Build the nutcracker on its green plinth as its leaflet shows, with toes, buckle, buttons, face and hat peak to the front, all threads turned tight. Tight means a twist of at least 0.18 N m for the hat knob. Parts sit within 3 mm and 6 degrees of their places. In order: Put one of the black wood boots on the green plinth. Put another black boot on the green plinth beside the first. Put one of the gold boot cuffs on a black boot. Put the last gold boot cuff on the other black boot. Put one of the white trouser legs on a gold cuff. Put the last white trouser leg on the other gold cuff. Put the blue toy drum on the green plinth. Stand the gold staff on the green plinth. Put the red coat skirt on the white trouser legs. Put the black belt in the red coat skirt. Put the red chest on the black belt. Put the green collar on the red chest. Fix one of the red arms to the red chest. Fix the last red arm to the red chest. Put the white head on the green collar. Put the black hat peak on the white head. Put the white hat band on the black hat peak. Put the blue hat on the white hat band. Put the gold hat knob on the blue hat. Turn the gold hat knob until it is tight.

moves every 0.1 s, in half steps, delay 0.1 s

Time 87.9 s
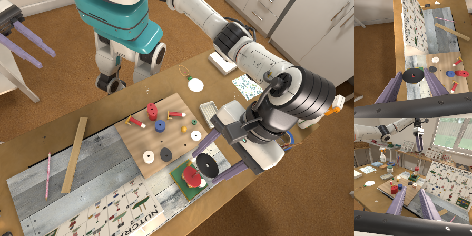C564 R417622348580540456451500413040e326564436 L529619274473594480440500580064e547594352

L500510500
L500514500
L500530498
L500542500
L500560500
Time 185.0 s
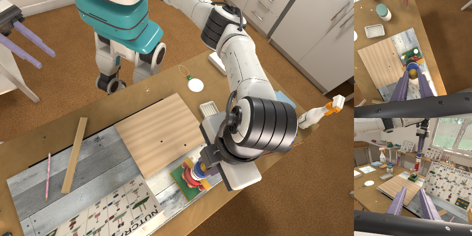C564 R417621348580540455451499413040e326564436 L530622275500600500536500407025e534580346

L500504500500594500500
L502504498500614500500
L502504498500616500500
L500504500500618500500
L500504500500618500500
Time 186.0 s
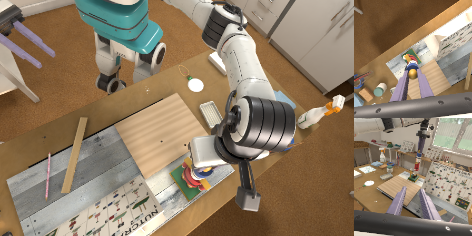C564 R417621348580540455451499413040e326564436 L530623275500600500400500495025e535580346

L502504498500618500500
L500504498500618498500
L500504500500618498500
L502504500500618498500
L502504500500618500500
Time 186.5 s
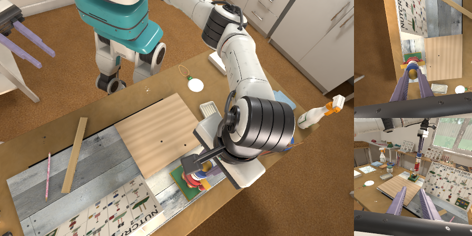C564 R417621348580540455451499413040e326564436 L530623275500600500451500587025e535580346

L502504498502618500500
L502504498502618500500
L500504500500618498500
L502504500500618500500
L502504500500618500500
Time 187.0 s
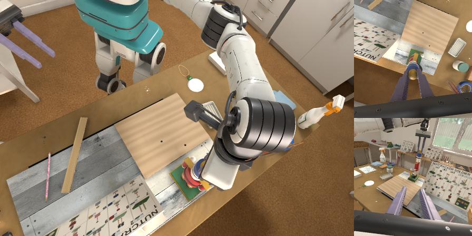C564 R417621348580540455451499413040e326564436 L530623275500600500555500583025e535579346

L502504498500610498510
L502504498500570498508
L502504498500526500500
hold
hold
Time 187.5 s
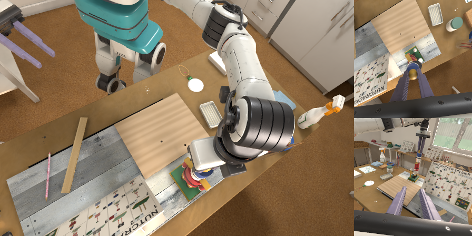C564 R417621348580540455451499413040e326564436 L530623275500600500597500523029e535579346

hold
hold
hold
hold
L500500500502452500500
L500500502502406500500
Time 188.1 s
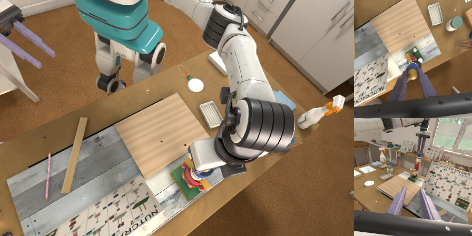C564 R417621348580540455451499413040e326564436 L530623275500600500596500527033e535580346

L498500502500388500500
L500500500500386500500
L500500500500386500500
L500500500500386500500e502494502
L502500500500386500500
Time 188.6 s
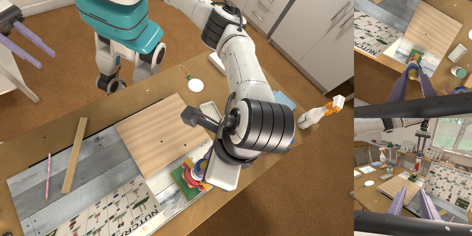C564 R417621348580540455451499413040e326564436 L530623275500600500524500597033e534580346

L500500500500386500500
L498500500500388500500
L500500500500388500500
L500500500500386500500
L500500500500386500500
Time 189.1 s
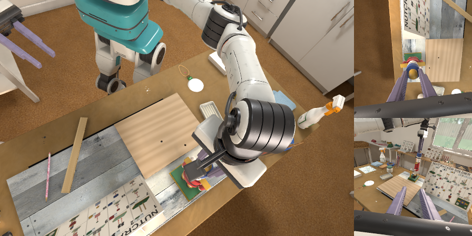C564 R417621348580540455451499413040e326564436 L530623275500600500427500568033e534579346

L500500500498386500500
L502500500498386500500
L502500500500388500500
L498500500500388500500
L498500500500386500500
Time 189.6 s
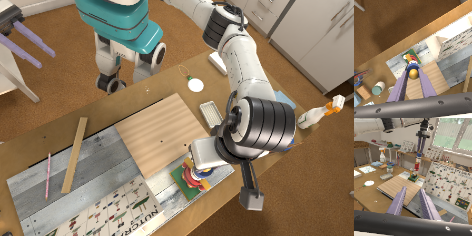C564 R417621348580540455451499413040e326564436 L530623275500600500405500469033e535580346

L500500500500386500500
L502500500500386500500
L500500500500386500500
L500502500500386500500
L500502500500388500500
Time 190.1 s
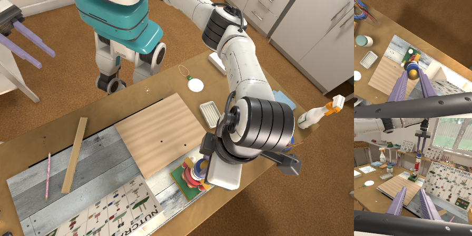C564 R417621348580540455451499413040e326564436 L530623275500600500482500402033e535581346

L500500500500388500500
L500498500500386500500
L500500500500386500500
L500500500500394500500
L500500500500434500500
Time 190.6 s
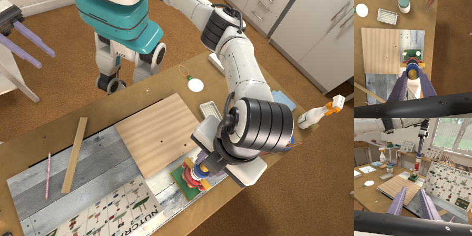C564 R417621348580540455451499413040e326564436 L530623275501600500577499436033e534581346

L500500500500476500500
hold
hold
L500498500
L498496500500502500494
hold
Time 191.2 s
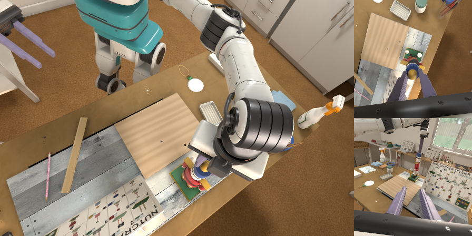C564 R417621348580540455451499413040e326564436 L530623275501600500588499453033e534581345

hold
hold
L500500500500500500494
hold
L500500500500508500500
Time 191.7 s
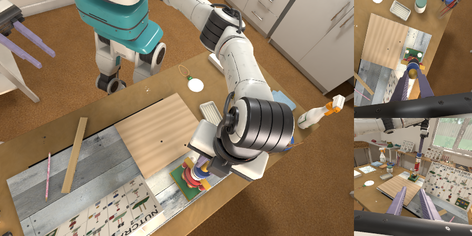C564 R417621348580540455451499413040e326564436 L530623275501600500588499452025e534581345

L500500500500548500500
L500500500500590500494
L502500500500610500500e506492503
L502500500500614500500
L500500500500614500500
